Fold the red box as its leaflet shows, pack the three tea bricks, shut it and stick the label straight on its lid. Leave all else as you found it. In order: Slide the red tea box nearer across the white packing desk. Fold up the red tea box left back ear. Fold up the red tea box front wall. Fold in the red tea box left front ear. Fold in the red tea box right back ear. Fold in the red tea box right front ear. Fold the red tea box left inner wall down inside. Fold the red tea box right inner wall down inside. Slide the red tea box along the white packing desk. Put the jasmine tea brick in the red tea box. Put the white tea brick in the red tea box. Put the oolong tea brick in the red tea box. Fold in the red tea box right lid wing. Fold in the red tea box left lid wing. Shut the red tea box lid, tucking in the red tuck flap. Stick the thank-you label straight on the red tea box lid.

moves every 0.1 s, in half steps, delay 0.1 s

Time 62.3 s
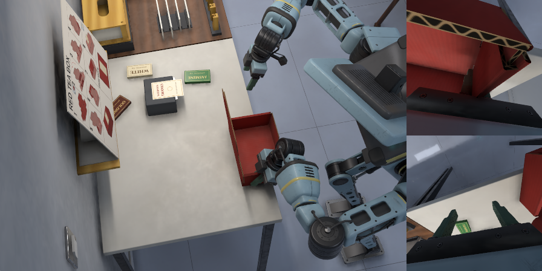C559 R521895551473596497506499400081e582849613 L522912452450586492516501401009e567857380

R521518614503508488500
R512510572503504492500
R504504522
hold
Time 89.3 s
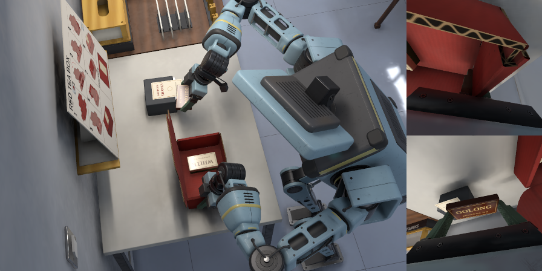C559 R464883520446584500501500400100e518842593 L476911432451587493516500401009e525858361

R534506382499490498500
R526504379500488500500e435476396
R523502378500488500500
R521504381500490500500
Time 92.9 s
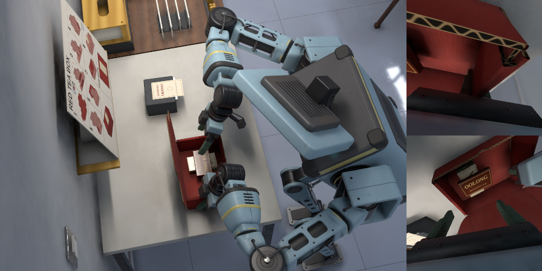C559 R477881478459588478498474403093e498840564 L476911431451587493515501401009e525858361

R454476575458536463493 L474500464
R447478574459536460500 L480502472
R442484572462534458493 L487506482
R433484568464534457500 L491508491
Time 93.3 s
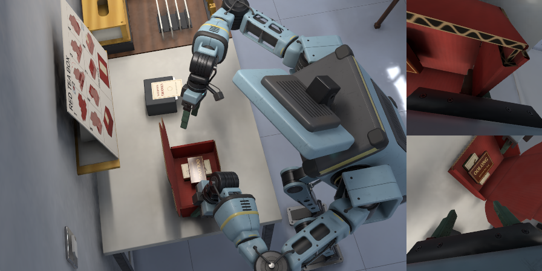C559 R466876495476587458462451421079e509846584 L471912424452587493516501401009e528858357

R428486557465534455493 L495506494
R424490545468532451500
R419492530471530449493
R422494504473530449500
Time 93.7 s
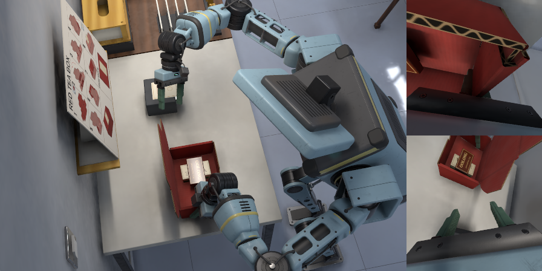C559 R451873507493579439428454448065e512851588 L470912424452587493516501401009e528858357

R431498471474530446493
R447506441476526445500e451508426
R469510417478524446493
R488510410483522451500
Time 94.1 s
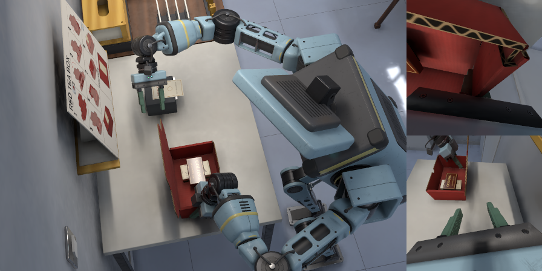C559 R438873499509565424406481472051e502854575 L470912424452587493516501401009e528858357

R502512417486516458493
R505508442491510471500
R502504472496506487493
hold
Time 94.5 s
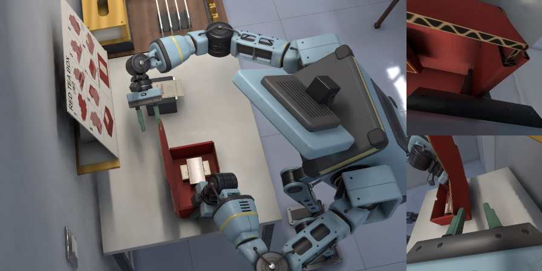C559 R438875484518553417402506483037e496858564 L470912424452587493516501401009e528858357

R500500500498500501493
hold
R498502501500500500493
hold
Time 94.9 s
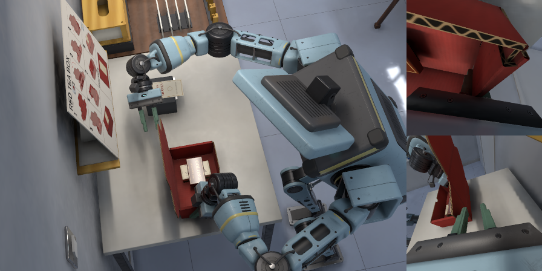C559 R438875484517553417402507483023e496858564 L470912424452587493516501401009e528858357

hold
R527498505501500502500 L496506497499500503490
R553496508501500502522
R552498502 L499506498
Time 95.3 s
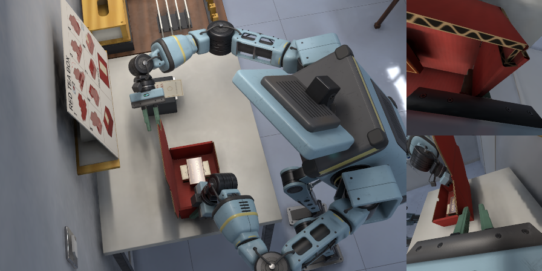C559 R442875484517553417402506484022e497858566 L470912424452587493516501401009e528858357

R537498484500500500523
R528498462
R523500447e495492489
R517502439
